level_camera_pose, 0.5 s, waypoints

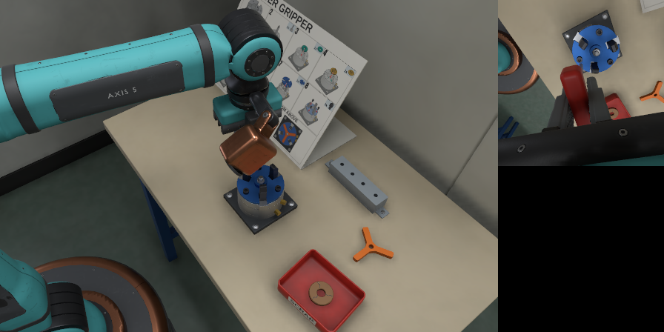R -1 616 533, 0 100 -1, 92 1 40, 17. Camera 840, 0 79 62, 100 0 0
R500654383500600499592501540017

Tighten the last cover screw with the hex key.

R501654387500600499500501600000
